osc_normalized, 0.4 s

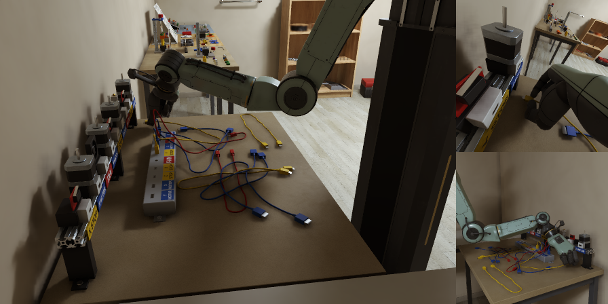R 515 -437 16, 32 -12 -94, -35 -94 0, 0, tips 22 42 128, 24 68 131, 8 53 77, -13 50 68. Base. Camera 678 674 434, -32 -84 -43, -93 36 -1

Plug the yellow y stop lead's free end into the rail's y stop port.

[0.022, 0.287, 0.409, -0.038, 0.016, 0.036, 0.99, 0.000, 0.000, 0.000, 0.000, 0.002, -0.007, 0.000, 0.006, -0.005, -0.006, 0.012, -0.003, 0.000, 0.000, 0.000]
